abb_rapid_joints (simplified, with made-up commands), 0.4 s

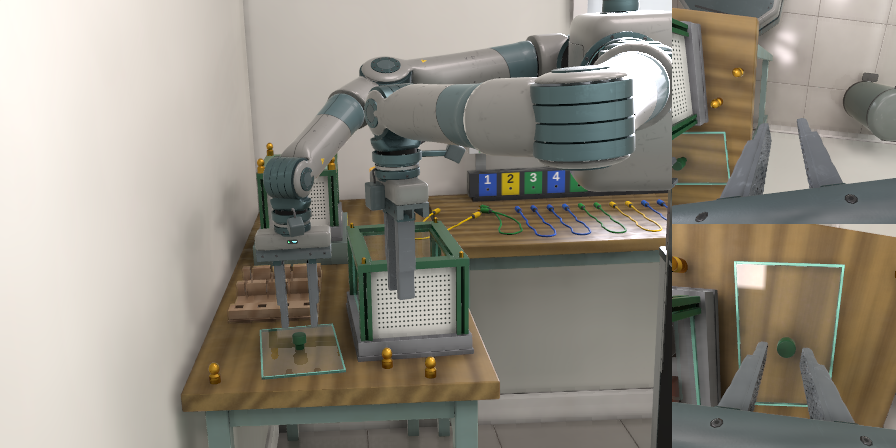R joints 89 -16 -117 55 -75 68 -29, 621 186 60, -1 -1 -100, 99 13 -1, 40. L joints 94 76 -97 132 -91 87 -101, 422 389 194, 0 -1 -100, -38 93 -1, 33. Torso joints 785. Base. Camera 334 1522 586, 15 -96 -25, -99 -14 -5
T_ROB_R: MoveAbsJ [88.5,-15.6,-117.0,55.3,-75.1,68.0,-29.4], v10, fine, tool0;
T_ROB_R: g_MoveTo 40.3;
T_ROB_L: MoveAbsJ [93.7,76.2,-96.7,132.5,-91.5,86.9,-101.5], v10, fine, tool0;
T_ROB_L: g_MoveTo 32.8;
Set_torso [785.1];
Set_base [0.0,0.0,0.0];

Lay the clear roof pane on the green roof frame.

T_ROB_R: MoveAbsJ [87.3,-16.1,-117.5,54.0,-75.8,67.2,-29.6], v20, fine, tool0;
T_ROB_L: MoveAbsJ [93.7,76.2,-96.7,132.4,-91.4,86.9,-101.5], v10, fine, tool0;
Set_base [0.0,0.1,0.0];
